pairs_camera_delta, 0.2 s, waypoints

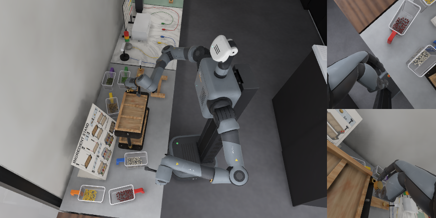R -225 -146 1507, -2 26 97, -93 -36 8, 12, tips 16 26 123, 25 63 125, 6 45 63, -14 42 56. L -21 363 1257, 3 -28 96, 10 -95 -28, 23, tips 16 -27 124, 25 -67 124, 6 -67 125, -13 -40 67. Base. Camera 1462, 5 -54 -84

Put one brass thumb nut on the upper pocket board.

R: position x=-2 y=+43 z=-34 rotation rx=-0.1 ry=-0.5 rz=-1.0 grip=-12 thumb thumb_x=+3 thumb_y=+15 thumb_z=-3 index index_x=-1 index_y=-14 index_z=-4 middle middle_x=+0 middle_y=+0 middle_z=+0 ring ring_x=+0 ring_y=+0 ring_z=+0 | L: position x=+0 y=+0 z=+0 rotation rx=+0.1 ry=+0.0 rz=+0.0 thumb thumb_x=+0 thumb_y=+0 thumb_z=+0 index index_x=+0 index_y=+0 index_z=+0 middle middle_x=+0 middle_y=+0 middle_z=+0 ring ring_x=+0 ring_y=+0 ring_z=+0
